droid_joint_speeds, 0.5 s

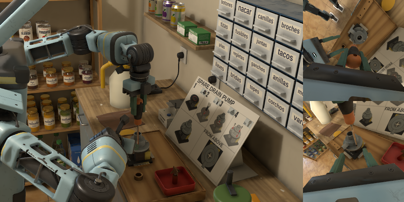R joints 72 54 -86 129 -148 38 44, 420 -78 151, 54 65 -53, 77 -64 1, 56. L joints 110 3 -93 70 -76 92 1, 470 -34 263, -1 1 -100, 92 40 -1, 32. Torso joints 518. Base. Camera 79 -1225 877, 32 85 -42, 94 -33 3

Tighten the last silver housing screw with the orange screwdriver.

[0.04, 0.08, 0.05, 0.02, 0.19, 0.04, 0.09, 0.52, 0.01, 0.00, 0.01, -0.01, 0.01, 0.02, -0.02, 1.00, 0.000, 0.000, 0.000, 0.000]
